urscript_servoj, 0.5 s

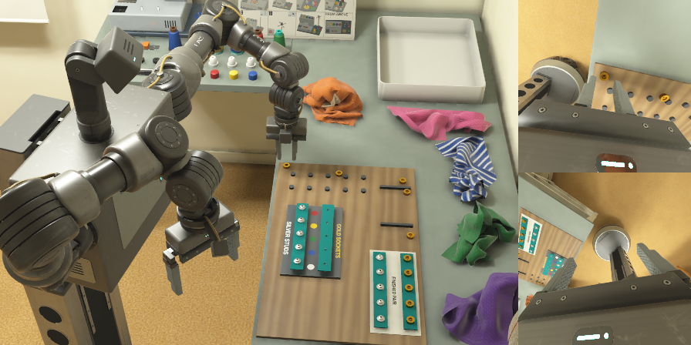R joints 153 31 -111 122 -72 52 -151, 372 -212 456, 0 0 -100, -50 -86 0, 110. L joints 98 99 -118 117 -72 -10 31, 253 578 54, 0 0 -100, 97 24 0, 31. Torso joints 748. Base. Camera 790 -994 1452, -28 70 -66, 94 35 -3
servoj([2.6752, 0.5425, -1.9460, 2.1358, -1.2643, 0.9039, -2.6291]) # right
rq_move(0) # right
servoj([1.7075, 1.7253, -2.0669, 2.0459, -1.2572, -0.1822, 0.5398]) # left
rq_move(183) # left
set_torso([0.748])
set_base([0.000, 0.000, 0.0000])

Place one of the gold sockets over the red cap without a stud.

servoj([2.6757, 0.5434, -1.9456, 2.1369, -1.2642, 0.9040, -2.6286]) # right
servoj([1.6534, 1.6894, -2.1430, 2.0099, -1.1256, -0.2115, 0.5179]) # left
set_base([0.000, 0.000, -0.0003])
